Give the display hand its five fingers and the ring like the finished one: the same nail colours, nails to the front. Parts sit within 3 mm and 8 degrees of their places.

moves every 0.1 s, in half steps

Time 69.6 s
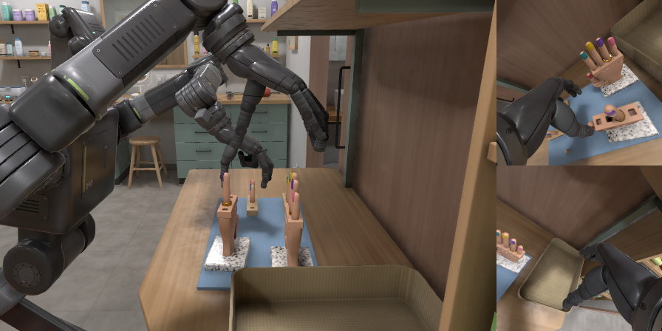C518 R510535385501600499600499495096t515488623i521606624m504606625r487607622l472604602e433533341 L499577459500600501400500495072t515498624i523413626m507411625r490459566l478461559e470519529

L531506545500498500500t500488500i500511500m500512500
L535508550t500487500i500511500m500512500
L538508555t500489500i500512500m500512500e483520597
L537508558t500490500i500511500m500512500e478518600
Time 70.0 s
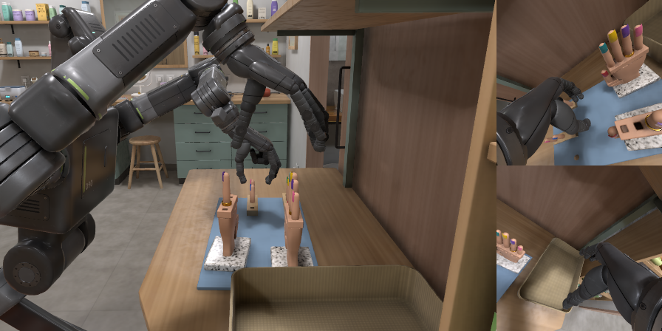C518 R510535385501600499600499495096t515488623i521606624m504606625r487607622l472604602e433533341 L506578470500600500400500494042t515483624i523427626m507426625r490459566l478461559e469522539

L538508559t500490500i500506500m500505500e474518597
L539510557i500503500m500504500
L539510557499498498500t500498499i500503499m500502499r500500499
L539508557t499500500i500501500m500502500r500501500
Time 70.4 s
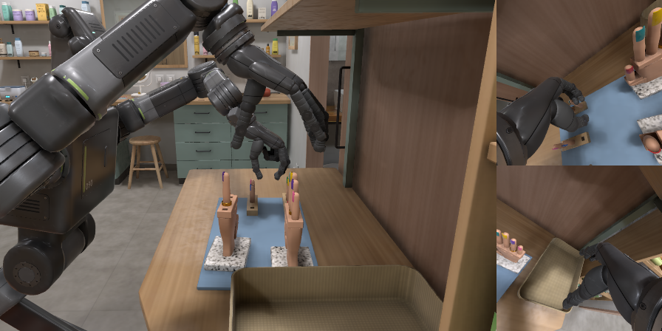C518 R510535385501600499600499495096t515488623i521606624m504606625r487607622l472604602e433533341 L514580482500600500400500493029t515476624i523433625m507431625r490459566l478461559e467525550

L537510558t500499500i500501500
L537510558t500494500i500502500m500502500r500500499l501500499
L537510558t501500500i500499500m499500500r500499500l501500500
L538510555t500499500e467526569
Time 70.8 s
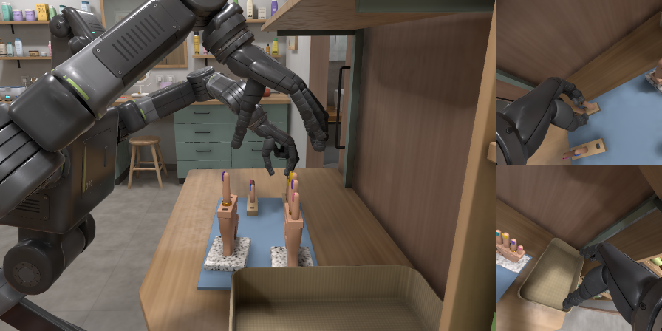C518 R510535385501600499600499495096t515488623i521606624m504606625r487607622l472604602e433533341 L522582495500600500400500493027t515474624i523433625m506432625r490460565l479461559e464529559

L535514554m500499500r500500501e466520563
L533514549e467522560
L528516544
L522518532
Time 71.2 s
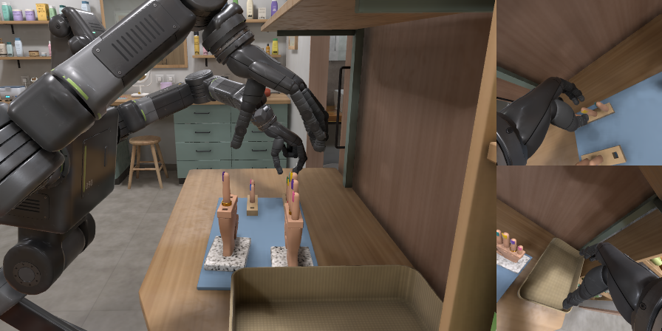C518 R510535385501600499600499495096t515488623i521606624m504606625r487607622l472604602e433533341 L528585505500600500400500493028t515474624i523432625m506432625r490460566l479461559e461532564

L515518522
L508516512
L504516505
L503514501
